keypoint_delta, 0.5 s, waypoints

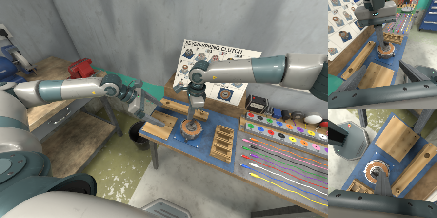R 135 516 415, 0 100 -2, -4 2 100, 0. L -16 481 409, 70 71 6, 9 -1 -100, 123. Base. Camera 634, 0 74 68, 100 0 0

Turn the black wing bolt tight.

R536500471507501502495500500 L501500500 B500500500
